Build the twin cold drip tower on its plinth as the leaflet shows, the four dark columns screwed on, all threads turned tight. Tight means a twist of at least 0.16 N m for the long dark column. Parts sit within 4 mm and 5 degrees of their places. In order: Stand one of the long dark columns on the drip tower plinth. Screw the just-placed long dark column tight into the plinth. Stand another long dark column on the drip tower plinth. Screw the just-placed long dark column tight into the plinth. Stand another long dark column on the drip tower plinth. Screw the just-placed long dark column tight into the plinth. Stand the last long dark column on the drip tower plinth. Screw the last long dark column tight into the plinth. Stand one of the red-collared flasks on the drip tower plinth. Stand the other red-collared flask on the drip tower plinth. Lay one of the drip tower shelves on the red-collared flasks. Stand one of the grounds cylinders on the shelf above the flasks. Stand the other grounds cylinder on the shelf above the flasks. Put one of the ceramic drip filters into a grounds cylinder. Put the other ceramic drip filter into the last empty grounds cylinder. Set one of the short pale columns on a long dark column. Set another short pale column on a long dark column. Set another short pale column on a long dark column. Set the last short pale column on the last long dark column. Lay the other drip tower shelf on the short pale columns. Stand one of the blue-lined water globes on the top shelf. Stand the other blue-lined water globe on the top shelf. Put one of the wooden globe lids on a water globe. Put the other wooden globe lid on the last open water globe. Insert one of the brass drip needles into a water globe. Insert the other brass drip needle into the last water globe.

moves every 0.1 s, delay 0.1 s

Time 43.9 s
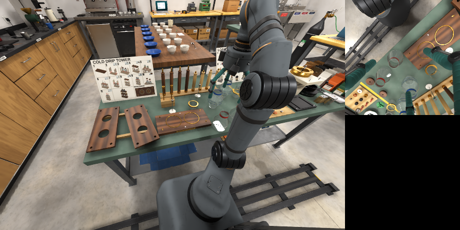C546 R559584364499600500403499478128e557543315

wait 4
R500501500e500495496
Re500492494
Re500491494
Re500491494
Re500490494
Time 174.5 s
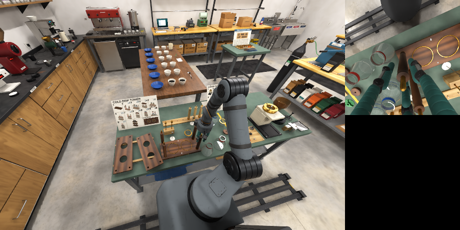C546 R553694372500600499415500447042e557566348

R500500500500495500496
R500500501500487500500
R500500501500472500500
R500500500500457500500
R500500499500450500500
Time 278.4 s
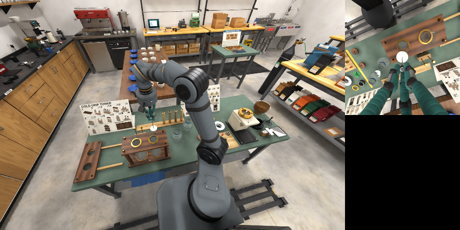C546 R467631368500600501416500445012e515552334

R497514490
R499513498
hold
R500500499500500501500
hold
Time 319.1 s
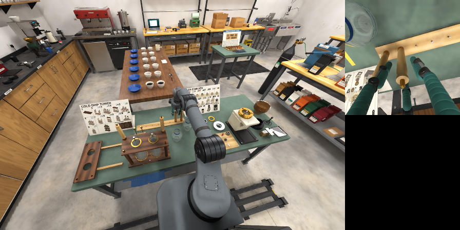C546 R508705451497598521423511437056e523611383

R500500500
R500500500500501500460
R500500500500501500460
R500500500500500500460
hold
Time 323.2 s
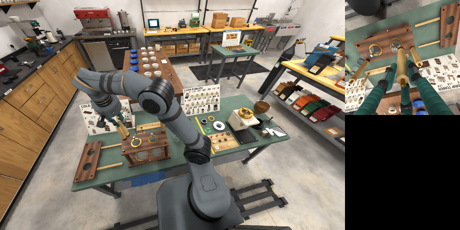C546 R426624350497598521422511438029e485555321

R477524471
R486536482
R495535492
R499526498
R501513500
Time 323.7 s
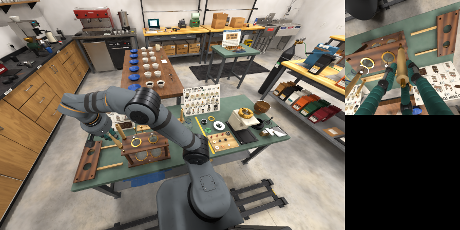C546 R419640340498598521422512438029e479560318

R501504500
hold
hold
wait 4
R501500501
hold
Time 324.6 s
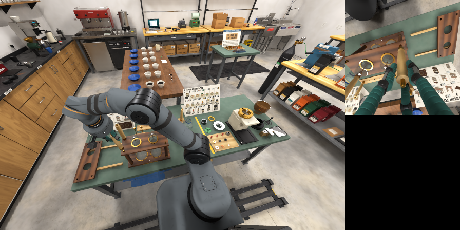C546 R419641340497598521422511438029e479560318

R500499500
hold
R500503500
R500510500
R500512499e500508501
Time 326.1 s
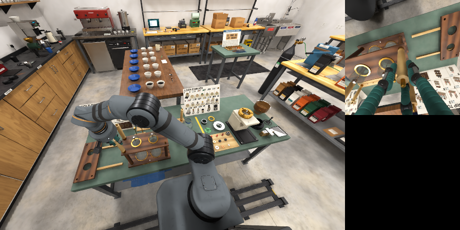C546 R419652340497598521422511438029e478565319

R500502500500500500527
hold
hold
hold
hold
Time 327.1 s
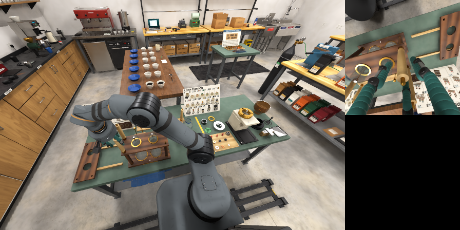C546 R419647339497598521423511438056e480562318

R502458492
R503456493
R510467505
R521489524500501499500
R529506539
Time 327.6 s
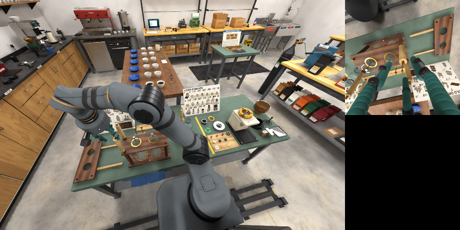C546 R423627339496598521423510438056e486555318

R532513543500501499500
R531514541
R530514540501501500500
R530514541
R531514541
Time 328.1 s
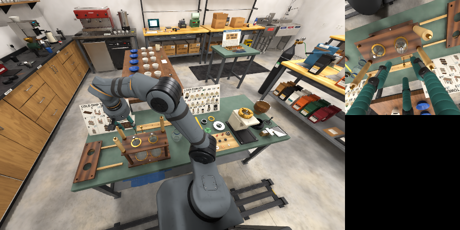C546 R438634360498598521421511439056e495555326

R532515541
R532515540501501500500
R532515539
R533515538
R534516538500501500500
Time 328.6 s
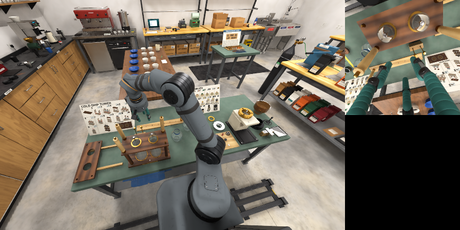C546 R457643384498598522421512440056e507557337

R534517537
R534516536501501501500e519510518
R535516535
R536517534501501500500
R536518534
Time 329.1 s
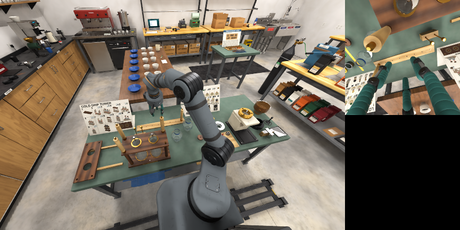C546 R476652404498597522420512441056e516562348

R536518534501501500500
R537518534
R537517533
R537518533501501500500
R537518534
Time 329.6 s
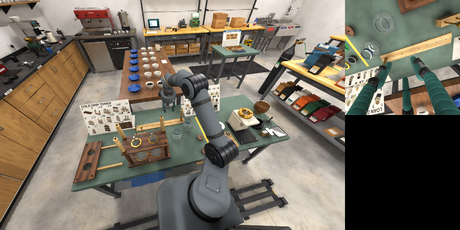C546 R496663423498597523419512443056e525570359

R537518533501501500500
R537518533
R537518533
R532521531502501500500
R527526528
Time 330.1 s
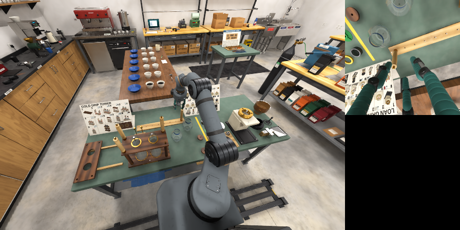C546 R516673441498597523418512444056e534582372

R518527522
R508524514
R501517507501501500500
hold
hold
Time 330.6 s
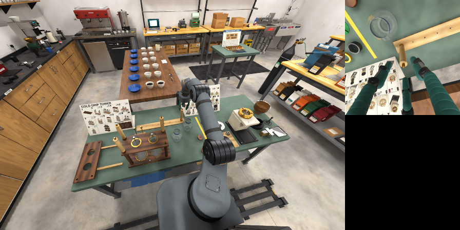C546 R523685449498597524417512445056e535592377

R500499500
hold
R500505502
R499513504
R499520506
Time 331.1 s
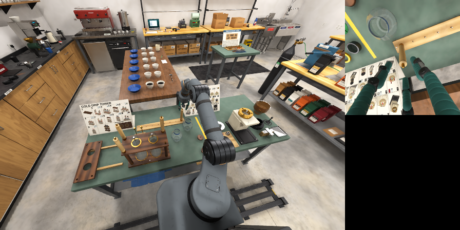C546 R523686450499597524417513445056e535594378

R499526507
R499527508
R499528507
R500524506
R500520505
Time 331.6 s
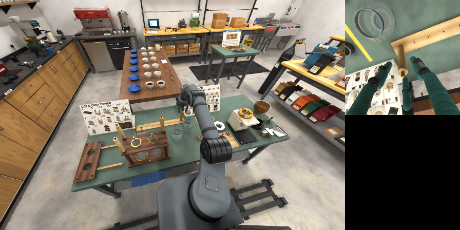C546 R523701453499597524417512445056e533607382

R500512504
R500505502
hold
hold
hold
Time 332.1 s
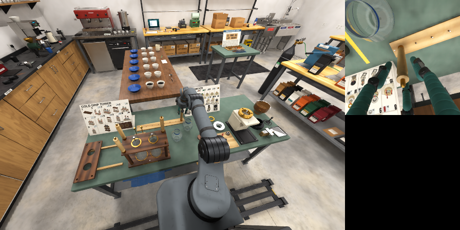C546 R523705455499597524417513445056e533610383

hold
R500500500500500500460
R500500500500500500460
R500500500500500500460
hold
hold
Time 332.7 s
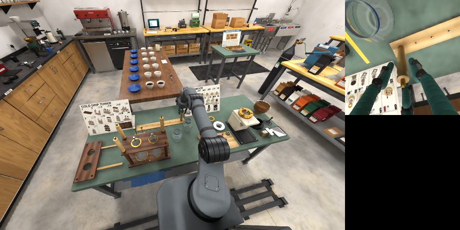C546 R523705455499597524417513445041e533610383

hold
hold
hold
hold
hold
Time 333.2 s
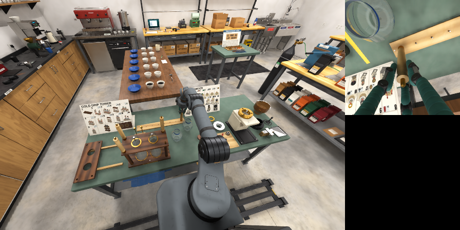C546 R523705455499597524417513445029e533610383

R500491500
R500481500
R500472500e503483496
R499469496
R496468484
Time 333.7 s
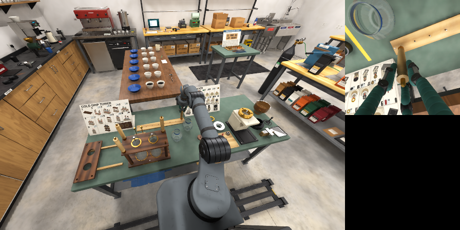C546 R523696455499597525417513445029e534603381

R493468469
R490471458
R489474453
R488476453
R488477453
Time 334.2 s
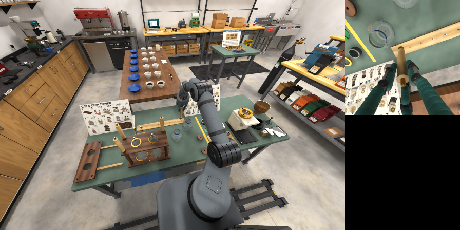C546 R518681438499597526417514445029e535582369

R488477453
R488476453498500500500
R486476453e501476466
R485477454
R485477455498500500500
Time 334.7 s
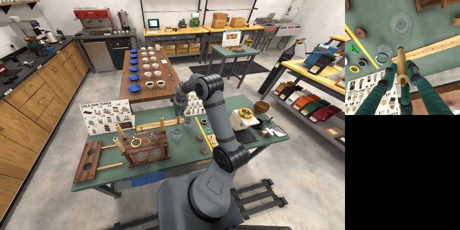C546 R511667410499597525418513445029e536562346

R484477455
R482477456
R481476456
R480477456
R479477455
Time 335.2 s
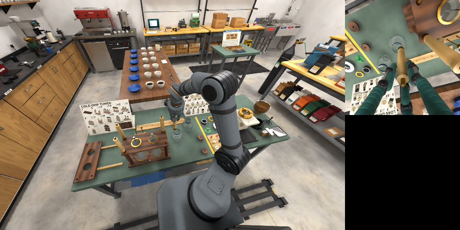C546 R502654385498597525417513445029e537551327

R479477457498500499500
R479477457
R479479459
R481481462
R486491472
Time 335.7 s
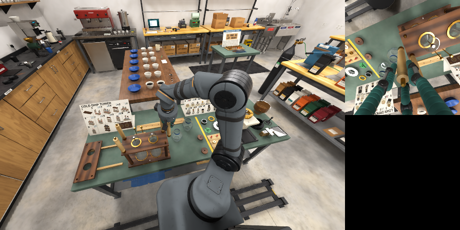C546 R491641362499597524418513445029e539545316

R491501483
R495504492
hold
hold
hold
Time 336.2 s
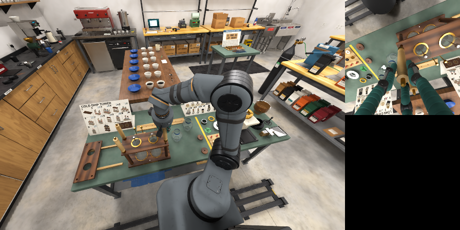C546 R488641355499597523418513445029e538545315

R499506503498500501500
R498513505497500501500
R498514504
R500511501
R500509499
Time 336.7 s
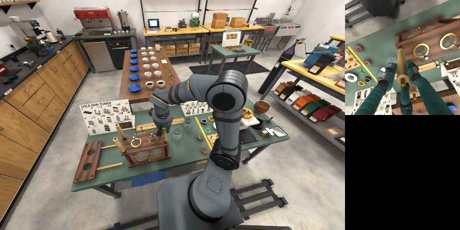C546 R487646357499598520417510445029e535546317

R500510499
R500511500
R500510500
R500505500
hold
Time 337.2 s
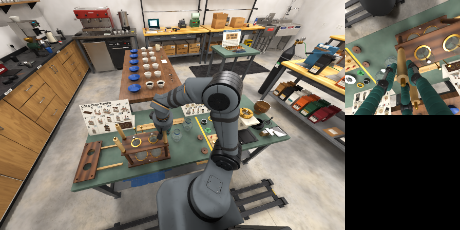C546 R487651357499598520417510445029e533547318

hold
R500501500499500500540
R500501500500500500540
R500501500500500500540
R500500500500500500540
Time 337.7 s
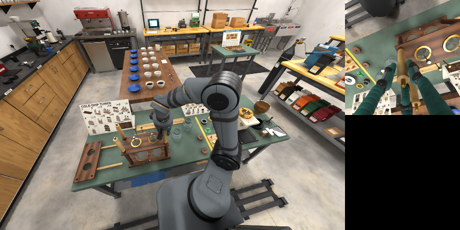C546 R487651357498598520417510444040e533548318

R500500500500500500540
R500500500500500500540
R500500500500500500537
hold
hold
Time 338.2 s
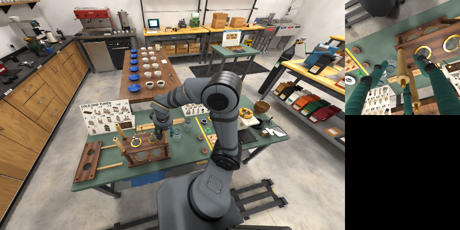C546 R487652357498598520417510445084e533548318

hold
hold
hold
R500494499
R500484497
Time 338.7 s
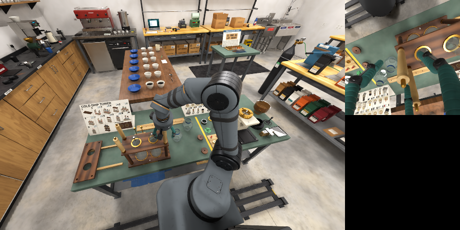C546 R487651356499598520417510445098e533547318

R500474495
R501466494
R501463494
R500463495
R500472497
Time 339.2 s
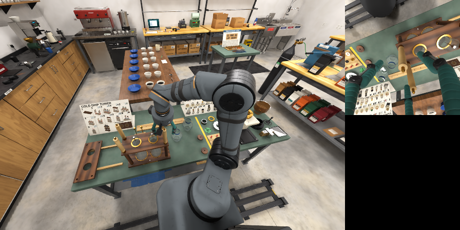C546 R488634354498598520417510444098e541544314

R500488499
hold
hold
hold
B500503500
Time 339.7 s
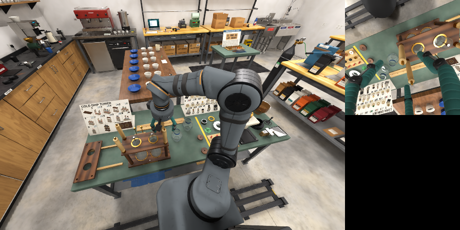C546 R488629353498598520417510444098e541544314

B500509500
B500519500
B500529500
B500538500
B500546500
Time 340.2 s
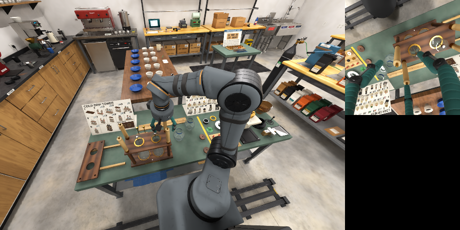C546 R487629353498598520417510444098e538544313

R499500500 B500553499
B500558499
B500562500
B500566500
B500568499
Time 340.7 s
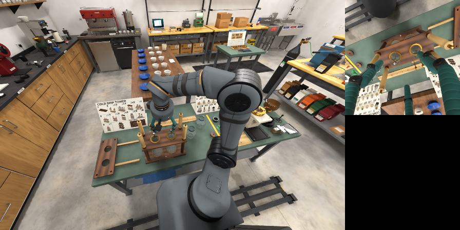C546 R488629353498598520417510444098e537544313

B500567499
B500565500
B500563500
B500558500
B500552500
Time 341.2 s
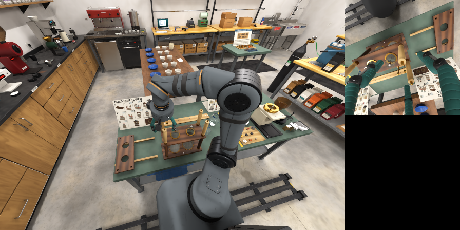C546 R488629353498598520417510445098e538544313

B500545500
B500538499
B500529499
B500520500
B500510500
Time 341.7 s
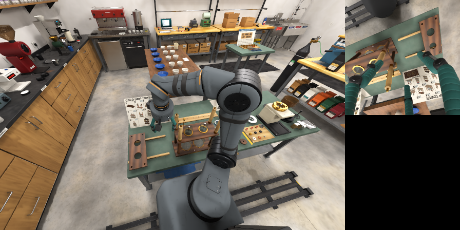C546 R488629353499598520417510445098e541544314

hold
hold
hold
hold
hold
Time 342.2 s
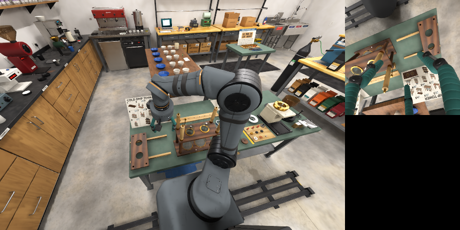C546 R488629353498598520417510444098e541544314

hold
hold
R497490501499501500500
R492484502499502500500
R481502504499503500500
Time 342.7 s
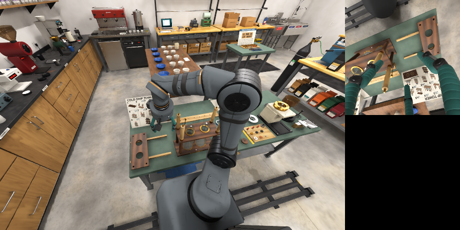C546 R487628353498598519417509445098e541544314

R472526506498504500500
R468538508497504500500
R468541509498504501500
R468542507498505501500
R468542507498505501500
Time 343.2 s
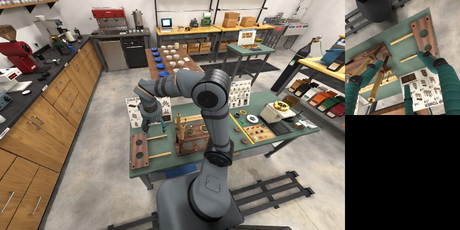C546 R472642357500599515413508452098e520550323

R467542508498504502500
R467543508498504502500
R468542508498504501500
R468542507498504502500
R468542507499505502500
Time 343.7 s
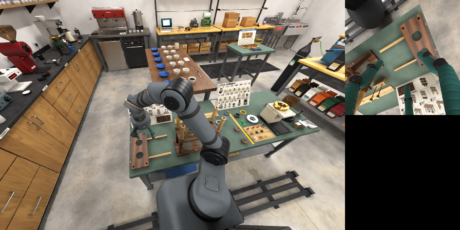C546 R456663361501599510409506458098e502560331

R468542508499505502500
R468542508498504502500e469538514
R468543508498504501500
R468543508498504501500
R467543507498504502500
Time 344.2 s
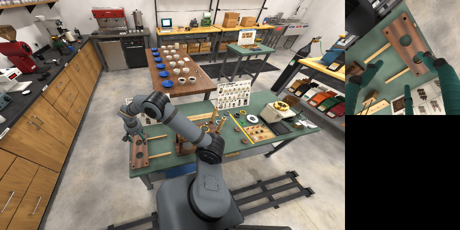C546 R439686365502600506406504466098e482580339

R467542508499504502500
R469542508499505502500
R474543506499505502500
R480542505499504502500
R488535503499503502500
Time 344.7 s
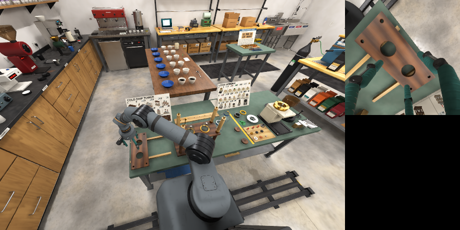C546 R421712368501600501403501475098e463607346

R495525501
R499513501500501501500
hold
hold
hold
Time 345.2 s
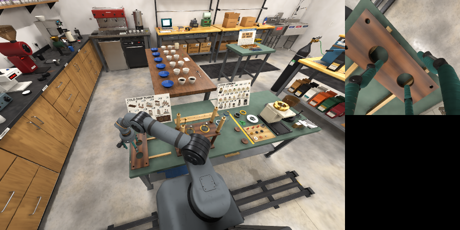C546 R419721369500600500402500478098e462613346

R502507498
R504515496
R504520496
R502521498
R501519499
